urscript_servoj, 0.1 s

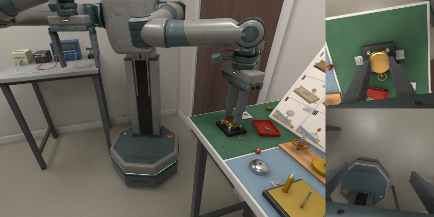R joints 94 30 -76 115 -81 102 -93, 512 -102 192, 0 0 -100, 0 -100 0, 128. L joints 84 -16 86 88 -84 -93 -140, 629 460 54, 0 0 -100, -93 -37 0, 37. Torso joints 689. Camera 1161 285 375, -87 -10 -49, -10 99 -2
servoj([1.6339, 0.5268, -1.3336, 2.0135, -1.4060, 1.7886, -1.6304]) # right
rq_move(0) # right
servoj([1.4724, -0.2829, 1.4948, 1.5405, -1.4736, -1.6185, -2.4389]) # left
rq_move(181) # left
set_torso([0.689])

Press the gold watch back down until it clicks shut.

rq_move(201) # left
